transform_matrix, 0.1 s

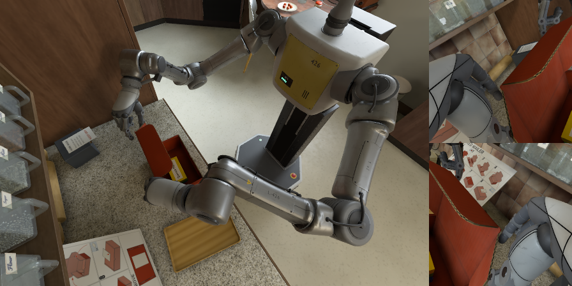R 748 -154 1088, 14 32 -94, 78 55 31, 28, tips 14 20 134, 16 81 136, 7 47 80, -11 43 71. L 763 90 1087, 10 -33 -94, -71 64 -30, 28, tips 13 -20 134, 16 -81 135, 7 -47 80, -11 -43 71. Base. Camera 732 325 1647, -29 -44 -85, -83 55 0
right matrix: -0.616 0.776 0.139 0.748 0.769 0.552 0.324 -0.154 0.175 0.306 -0.936 1.088; gripper: 0.028; thumb: 0.014 0.020 0.134; index: 0.016 0.081 0.136; middle: 0.007 0.047 0.080; ring: -0.011 0.043 0.071
left matrix: -0.700 -0.706 0.103 0.763 -0.694 0.639 -0.332 0.090 0.168 -0.304 -0.938 1.087; gripper: 0.028; thumb: 0.013 -0.020 0.134; index: 0.016 -0.081 0.135; middle: 0.007 -0.047 0.080; ring: -0.011 -0.043 0.071
base: 0.000 0.000 0.000

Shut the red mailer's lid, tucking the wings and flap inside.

right matrix: -0.405 0.895 0.186 0.744 0.871 0.315 0.378 -0.142 0.280 0.315 -0.907 1.087; gripper: 0.027; thumb: 0.013 0.020 0.134; middle: 0.007 0.047 0.079
left matrix: -0.510 -0.849 0.141 0.757 -0.815 0.423 -0.396 0.078 0.277 -0.317 -0.907 1.087; gripper: 0.026; thumb: 0.013 -0.021 0.134
